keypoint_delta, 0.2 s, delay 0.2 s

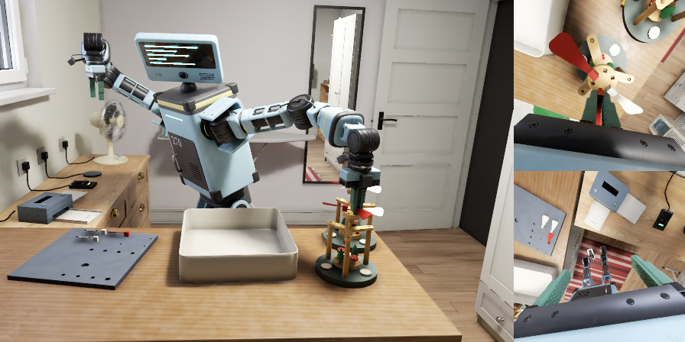R -641 176 1706, 0 100 0, -58 0 82, 110. L 318 433 1190, 0 100 0, 96 0 28, 10. Base. Camera 666, 1 27 96, 100 -3 0

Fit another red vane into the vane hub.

R500500500 L503502501489500499509500500 B500500500
